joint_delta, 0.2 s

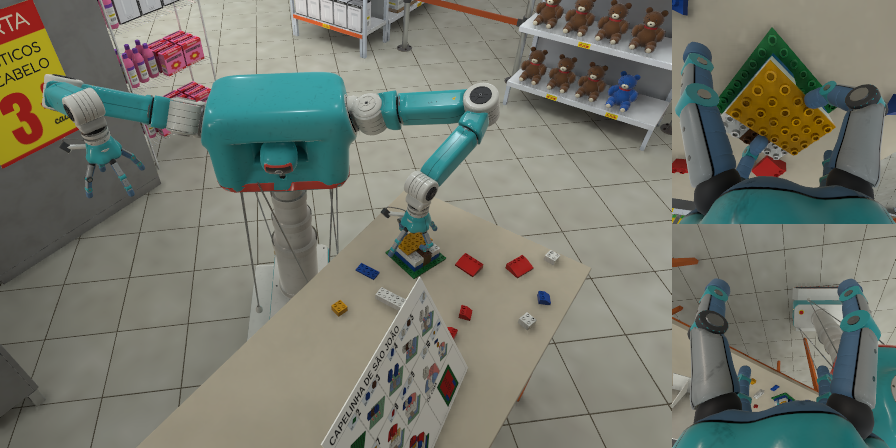R joints 126 102 -92 117 122 -105 -93, 325 -395 326, 0 1 -100, -70 71 0, 126, tips 0 -73 123, 72 0 123, 0 72 123, -72 0 123. L joints 77 98 -91 132 -91 65 -96, 321 385 49, -2 -2 -100, -82 -56 3, 56, tips 0 35 112, 85 0 117, 0 -35 109, -85 0 117. Torso joints 347. Base. Camera 1345 169 1137, -71 -1 -70, 2 100 -3

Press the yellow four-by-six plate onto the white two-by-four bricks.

R501494501496501499503500i500500500m500500500 L482488487493480483505485t500494501i501500499m500509502r499500500 T499 B500500500
